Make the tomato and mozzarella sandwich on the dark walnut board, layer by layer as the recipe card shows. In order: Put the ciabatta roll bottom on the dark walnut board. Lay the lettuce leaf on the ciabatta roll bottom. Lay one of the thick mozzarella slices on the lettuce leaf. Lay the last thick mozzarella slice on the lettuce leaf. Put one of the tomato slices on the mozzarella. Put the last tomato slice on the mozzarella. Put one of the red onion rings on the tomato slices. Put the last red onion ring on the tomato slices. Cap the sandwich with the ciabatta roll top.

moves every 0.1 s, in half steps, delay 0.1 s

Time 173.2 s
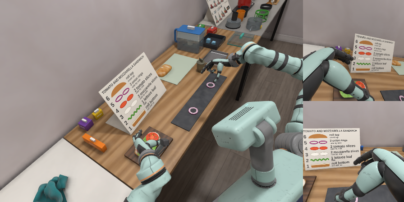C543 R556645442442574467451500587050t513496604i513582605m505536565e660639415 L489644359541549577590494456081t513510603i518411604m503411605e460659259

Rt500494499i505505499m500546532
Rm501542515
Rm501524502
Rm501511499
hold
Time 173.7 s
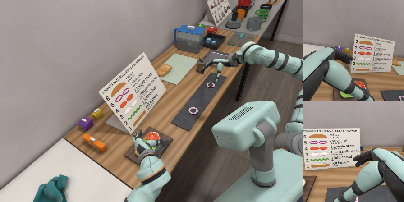C543 R556645442442574467451500587081t513489603i519589604m505585606e660639415 L489644359541549577590494456081t513510603i518411604m503411605e460659259

hold
hold
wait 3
R498514501503498498500t500510501i500495501m500495500
R495534506505496494500
R490556510512492489500t500508501i500495501m500495500
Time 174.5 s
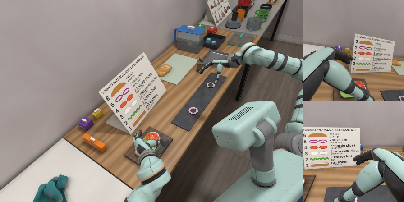C543 R555648443443576467450500587080t513494604i519586605m505587605e660639415 L489644359541549577590494456081t513510603i518411604m503411605e460659259

R485572514515486484500i501495500m500495500
R485582516517484480500t500501500i500498500m500499500
R485582516520484477500t500507501i500498501m500498501
R485580514523482478500t500499500i500499500m500498500
R485578514523482478500t500504500i500497500m500497500e466502518
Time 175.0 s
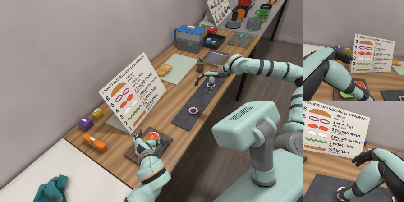C543 R552669448462589474438496578068t513502605i520582606m505582606e655641419 L489644359541549577590494456081t513510603i518411604m503411605e460659259

R485578514522484476500t500509500i500495500m500495500
R484576512520484477500t501515500i500493501m500493500
R484580515522482479500t500495500i500501500m500500499
R484584515522482479500i500503499m500502499
R485584514520484480500m500504500
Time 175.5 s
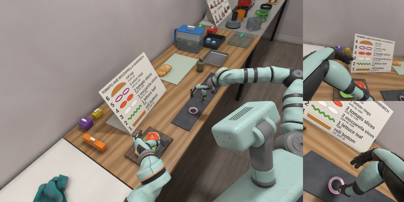C543 R548693452486598489425496566057t513507605i520577606m505577605e645643425 L489644359541549577590494456081t513510603i518411604m503411605e460659259

R487578512518488481500t500495499
R490558510513492488500
R493538508507494492500e470510510
R497518502e484504505
Re490502503
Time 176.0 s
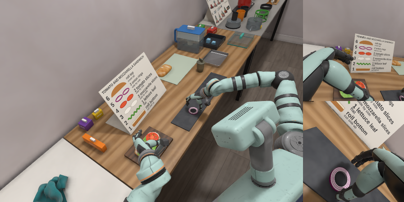C543 R545710456499600500419499558068t513499604i520579605m505580605e636648429 L489644359541549577590494456081t513510603i518411604m503411605e460659259

R503498498
hold
hold
hold
R500508497503500500500
R499520496
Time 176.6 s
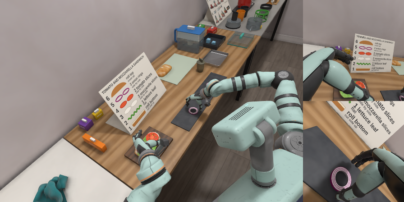C543 R545710456499600500419499558068t513499604i520579605m505580605e636648429 L489644359541549577590494456081t513510603i518411604m503411605e460659258

R499522496
R500518497
R500516497
R502514499
R502508499
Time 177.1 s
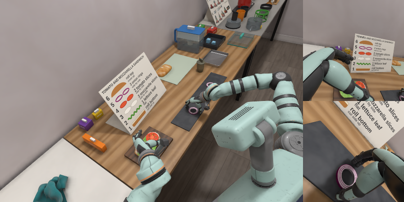C543 R544716455499600501419499558068t513499604i520579605m505580605e634650430 L489644359541549577590494456081t513510603i518411604m503411605e460659258

hold
Rt500504500i500496500m500497500
Rt500509500i500491500m500492500
Rt501512500i500489500m500488500
Rt501507500i500494500m500493500
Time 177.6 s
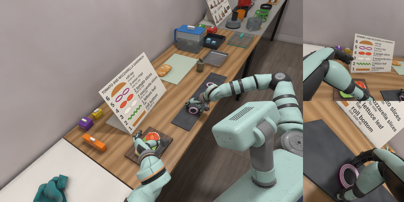C543 R544717455499600501418499558060t512502604i520573605m505576605e634651430 L489644359541549577590494456081t513510603i518411604m503411605e460659258

Rt501506500i500496500m500495500
Rt500506500m500497500
Ri500498500m500498500
Ri500498500m500498500
Rt501506501i500498500
Rm500498500
Rt501506500
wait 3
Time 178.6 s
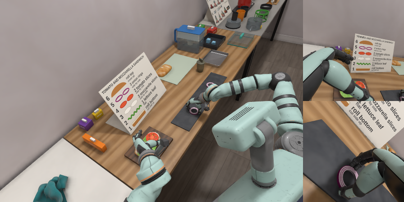C543 R544717455499600501418499558049t512506604i520567605m505569605e634651430 L489644359541549577590494456081t513510603i518411604m503411605e460659259

Ri500498500m500498500
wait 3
R503486500
R502470499
R501458494
R496456488
R485462474
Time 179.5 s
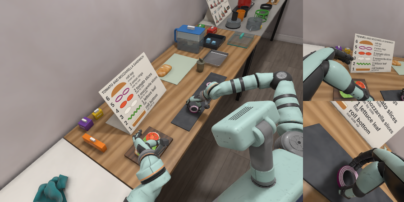C543 R544712455499600501419498558048t513507604i520567605m505569605e635649429 L489644359541549577590494456081t513510603i518411604m503411605e460659259

R470470457
R454476439e459478498
R445476426e440476497
R442476419e435474494
R440478417498498501500e433474490
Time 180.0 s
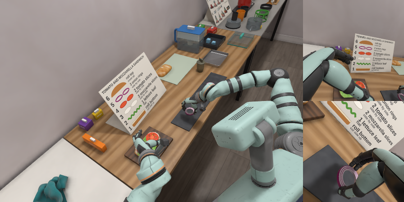C543 R534705442499600501419498558048t513507604i520567605m505569605e627643428 L489644359541549577590494456081t513510603i518411604m503411605e460659259

R440478417
R442476419
R442478419
R442478419500498500500
R442476419
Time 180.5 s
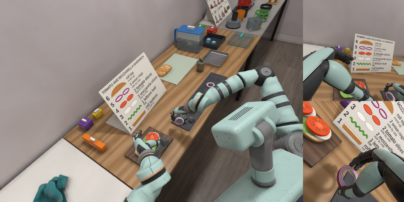C543 R518699420499600501418499557048t513507604i520567605m505569605e608636424 L489644359541549577590494456081t513510603i518411604m503411605e460659259

R442476419
R443476420
R443478420t499505500i500498500m500497499
R448480424500498503500
R455480434e445490454
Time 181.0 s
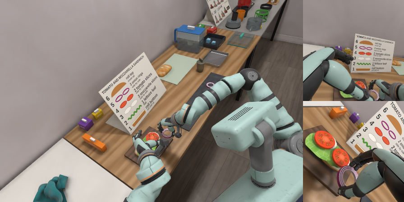C543 R501694397500600501418499557048t513507604i520567605m505569605e588630412 L489644359541549577590494456081t513510603i518411604m503411605e460659259

R466484451
R478488467
R490494483
hold
R503496500
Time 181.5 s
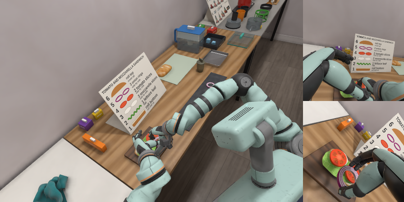C543 R492691385499600501417499556047t512508604i520567605m505568605e578628403 L489644359541549577590494456081t513510603i518411604m503411605e460658258

hold
hold
hold
hold
R506496501
hold
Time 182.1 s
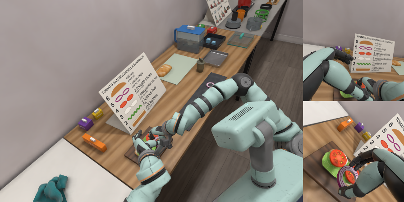C543 R492690385498600501417498556047t512508604i520567605m505568605e578628403 L489644359541549577590494456081t513510603i518411604m503411605e460658258

hold
hold
hold
Rt501505500
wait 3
R491500502
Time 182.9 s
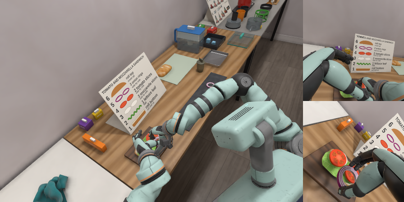C543 R492690385498600501417498556047t513508604i520567605m505568605e578628403 L489644359541549577590494456081t513510603i518411604m503411605e460658258

R478506504
R463512508
R450516510
R443520510
R443522510
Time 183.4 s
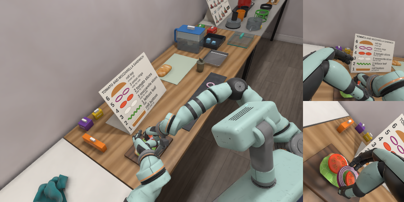C543 R484693387499600501417499556047t513508604i520567605m505568605e572633402 L489644359541549577590494456081t513510603i518411604m503411605e460658258

R454522509
R468522507501500502500
R485524504
R497524500
R502520499
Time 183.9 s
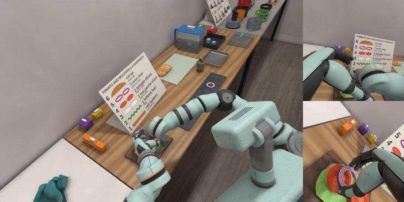C543 R473701389499600501417499556047t513508604i520567605m505568605e563643398 L489644359541549577590494456081t513510603i518411604m503411605e460658259

R503516500
R504508499
hold
hold
hold
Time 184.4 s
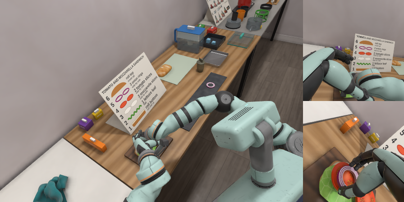C543 R472705389499600501417498556047t513508604i520567605m505568605e563645398 L489644359541549577590494456081t513510603i518411604m503411605e460658258

Rt500502500i500499500m500499500
R500496500t500501500i500499500m500499500
Rt500499500i500501500m500501500
R504496499t500498500i500502500m500502500
R504496499t500498500i500503500m500503500
Rt500497500i500503500m500503500
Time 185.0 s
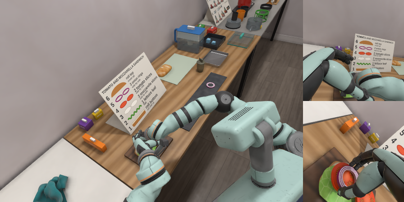C543 R472705390499600501417499556051t513506604i520568605m505570605e563645398 L489644359541549577590494456081t513510603i518411604m503411605e460658258

Rt500494500i500509500m500507500
R504494499t500496500
R504480499
R504464499t500499500i500503500m500503500
R510450507498500501500t500498500i500503500m500503500
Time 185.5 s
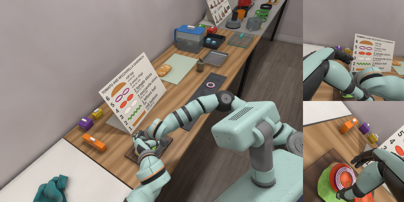C543 R472702390499600501417498556063t513501604i520577605m505577605e563644398 L489644359541549577590494456081t513510603i518411604m503411605e460658258

R520442517497502502500i500502500
R542450536498506504500e540466527
R562462553496510505500
R574464565494512509500
R576466568493512510500
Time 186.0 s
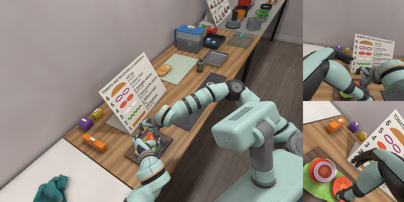C543 R482690399495600499421497561068t513499604i520580606m505579605e573636404 L489644359541549577590494456081t513510603i518411604m503411605e460658258

R576466568493514510500
R576466565492516509500
R576466565493516510500
R576466568493516510500
R576466568493516510500e585496524
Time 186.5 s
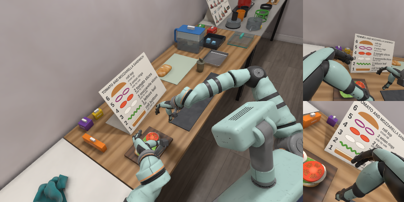C543 R502681417483598493430493571068t513499604i520580606m505580605e597631418 L489644359541549577590494456081t513510603i518411604m503411605e460659258

R576466568491518512500
R578466567491518512500
R578468567492518513500
R578468567492518513500
R575468566491518512500
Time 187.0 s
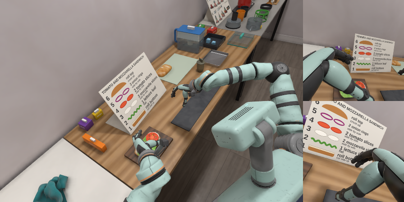C543 R522673436469595490444491582068t513499604i520580606m505580605e622632423 L489644359541549577590494456081t513510603i518411604m503411605e460659259

R574468565491520512500
R574466565491520514500e565512494
R576466565492518513500e563512490
R576466565492518513500e556516491
R574468565492518513500e548518491
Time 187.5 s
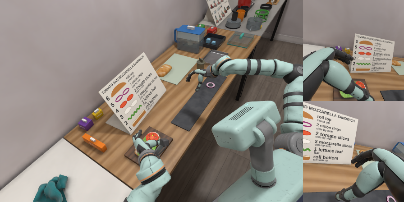C543 R542664455455589489461492592068t513499604i520580606m505580605e642636422 L489644359541549577590494456081t513510603i518411604m503411605e460659258

R574468565492518513500e541516492
R574468565494518512500e536514491
R574466565494516512500e528512491
R574466565493516510500e522512493
R572466563493516510500e518508494
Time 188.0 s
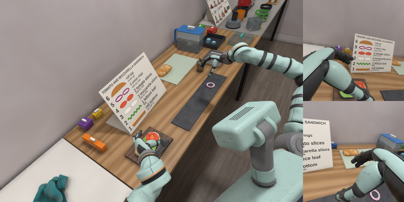C543 R561656473443582490477495597068t513499604i520580606m505580605e655640419 L489644359541549577590494456081t513510603i518411604m503411605e460659259

R574468562494514512500e512506496
R571468562496514511500
R567470560496512508500
R560472553496510505500
R546478538498508504500
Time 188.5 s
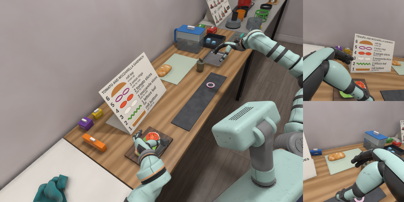C543 R580648491435576493489500599068t513499604i520580606m505580605e658642418 L489644359541549577590494456081t513510603i518411604m503411605e460659259

R530484523500506503500
R516490511
hold
hold
hold
hold
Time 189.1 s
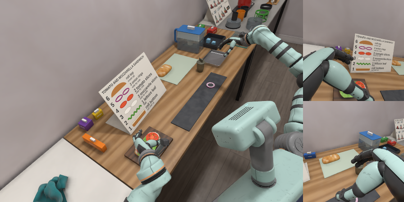C543 R586645496434574495492500600068t513499604i520580606m505580605e657642419 L489644359541549577590494456081t513510603i518411604m503411605e460659259

hold
R499496496
hold
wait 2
R498514501500498497500
R496534508502494493500
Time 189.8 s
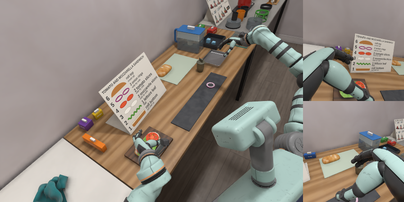C543 R585645496434575495492500600068t513499604i520580606m505580605e657642418 L489644359541549577590494456081t513510603i518411604m503411605e460659259

R495556514505490486500
R493572518507488480500
R492582519510486473500e476508518
R491582522510484470500
R492578519510482470500
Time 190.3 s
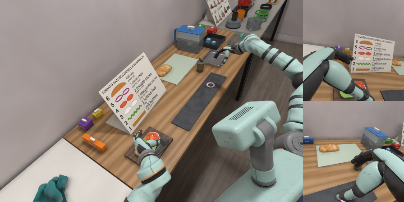C543 R584665501449586493481496598068t513499604i520580606m505580605e654645421 L489644359541549577590494456081t513510603i518411604m503411605e460659259

R492578519510482470500
R492578519510482470500
R492578519510484470500
R492580519510484470500
R492582519510482470500
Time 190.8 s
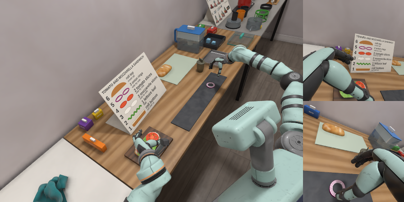C543 R582688507477597495463496593068t513499604i520580606m505580605e646650427 L489644359541549577590494456081t513510603i518411604m503411605e460659258

R490582520510484473500e451528522
R490578517509488478500e456528518
R494558512506492485500e464524515
R498538507504494489500
R500518503
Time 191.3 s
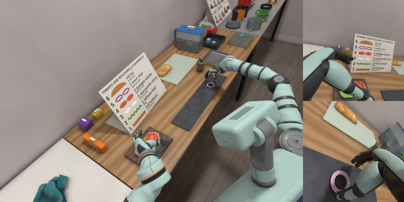C543 R581708512498600500451499587068t513499604i520580606m505580605e636656431 L489644359541549577590494456081t513510603i518411604m503411605e460659258

hold
hold
hold
R504508495
R507520492
R507522492
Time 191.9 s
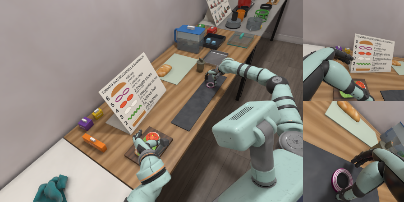C543 R581712512499600501451499587068t513499604i520580606m505580605e635658432 L489644359541549577590494456081t513510603i518411604m503411605e460659258

R505518494
R502516496
R499514496
hold
hold
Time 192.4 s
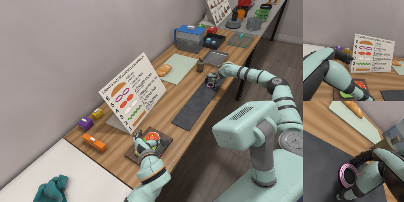C543 R581717512499600501451499587068t512499604i520580606m505580605e636660432 L489644359541549577590494456081t513510603i518411604m503411605e460659258

Rt500504500i500498500m500497500
Rt500509500i500492500m500491500
Rt500512500i500489500m500488500
Rt500504500i499500500m500499500
R502500499t500506500i500499500m500499500
Rt500506500i500499500m500499500
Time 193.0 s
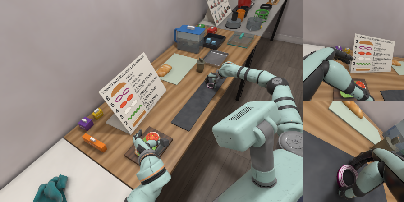C543 R581717511499600501451499587054t512506604i520573606m505572605e636660432 L489644359541549577590494456081t513510603i518411604m503411605e460659258

hold
hold
R502500499503500500500m500498500
hold
hold
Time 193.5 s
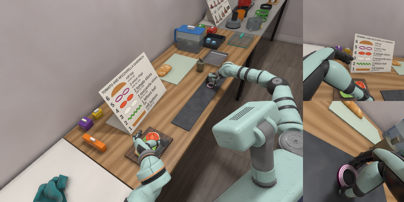C543 R581717511499600501451499587051t512508604i520571606m505571605e636660432 L489644359541549577590494456081t513510603i518411604m503411605e460659258

Rt501505500i500499500m500498500
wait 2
R502484499
R502470499
R498458497t500505500i500499500m500497500
R492456489500500500500
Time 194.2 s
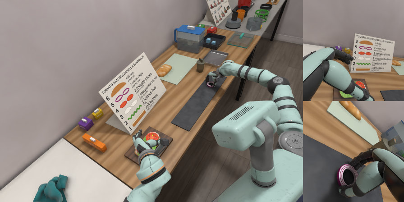C543 R581713512499600501451498587049t513509604i520570606m505571605e637659432 L489644359541549577590494456081t513510603i518411604m503411605e460659258

R478464471t499504500i500498500
R464474455500496500500
R447480440500494500500e496474495
R436484428500494500500
R432484423499492498500
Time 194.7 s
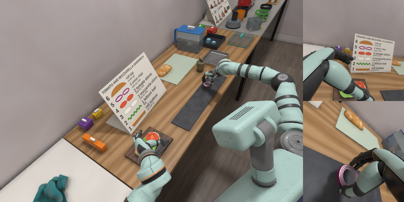C543 R571706501499600502448498586048t512509605i520570606m505571606e638652430 L489644359541549577590494456081t513510603i518411604m503411605e460659258

R431484422499490498500
R431486422498490501500
R431486422498490501500e472482499
R432484423498490501500e464480499
R431484422500490500500e462482499
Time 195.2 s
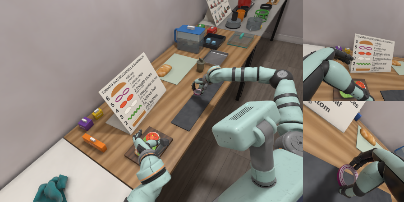C543 R552703480500600502441498581048t512509605i520570606m505571606e634647429 L489644359541549577590494456081t513510603i518411604m503411605e460659258

R432484423500490500500e457486500
R434484425498488501500e452486499
R432486423498488501500
R432486423500488500500
R432484423500488500500
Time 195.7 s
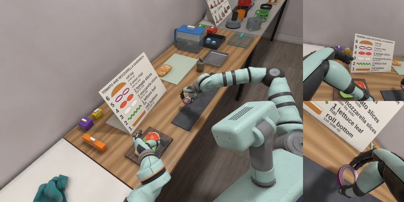C543 R533699459499600502433498574048t512509605i520570606m505571606e623641428 L489644359541549577590494456081t513510603i518411604m503411605e460659259

R431484422498490501500
R432486423498490501500
R434484425500488500500e434486482
R432484423500488500500
R434484422498490501500
